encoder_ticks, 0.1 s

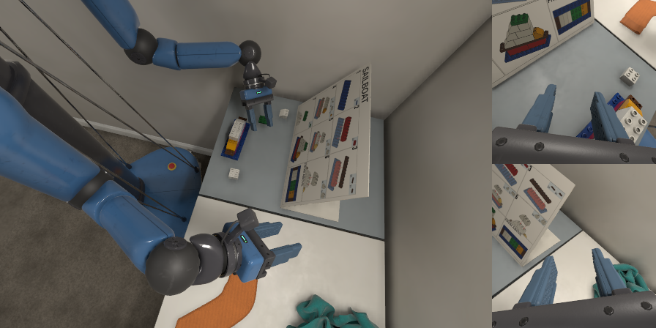R joints 40 -6 129 42 -78 106, 492 -373 1027, 86 13 -50, 39 -78 48, 50. L joints -5 8 86 46 -80 112, 520 17 843, 15 -72 -67, -96 -28 8, 50. Torso joints 695. Base. Camera 387 -413 1512, 9 40 -91, 99 -11 5
2506,1985,3512,2524,1160,3260,50,1987,2140,3030,2567,1135,3317,50,695,0,0,2048

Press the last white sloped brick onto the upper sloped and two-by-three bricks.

2506,1985,3511,2524,1161,3259,50,1986,2125,3021,2509,1275,3421,50,695,0,0,2048
